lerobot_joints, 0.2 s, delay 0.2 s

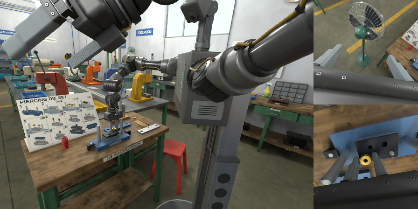R joints 95 21 -126 99 -55 0 -152, 505 -190 78, 0 1 -100, 66 75 0, 32. L joints 28 116 14 141 -65 3 -38, 409 449 530, 80 4 -60, -6 -99 -15, 110. Torso joints 800. Base. Camera 237 702 536, -1 -96 -29, -100 -1 6
{"right_j1.pos": 94.7, "right_j2.pos": 20.7, "right_j3.pos": -126.1, "right_j4.pos": 98.9, "right_j5.pos": -55.0, "right_j6.pos": -0.5, "right_j7.pos": -152.2, "right_grip.pos": 29, "left_j1.pos": 28.0, "left_j2.pos": 116.0, "left_j3.pos": 13.6, "left_j4.pos": 141.0, "left_j5.pos": -65.4, "left_j6.pos": 3.3, "left_j7.pos": -38.4, "left_grip.pos": 100, "t1.pos": 800.1, "forward.pos": 0.0, "left.pos": 0.0, "turn_left.pos": 0.0}

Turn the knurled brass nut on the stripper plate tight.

{"right_j1.pos": 94.8, "right_j2.pos": 20.7, "right_j3.pos": -126.3, "right_j4.pos": 98.8, "right_j5.pos": -54.8, "right_j6.pos": -0.3, "right_j7.pos": -153.8, "right_grip.pos": 11, "left_j1.pos": 28.0, "left_j2.pos": 116.0, "left_j3.pos": 13.5, "left_j4.pos": 140.9, "left_j5.pos": -65.4, "left_j6.pos": 3.3, "left_j7.pos": -38.5, "left_grip.pos": 100, "t1.pos": 800.0, "forward.pos": 0.0, "left.pos": 0.0, "turn_left.pos": 0.0}
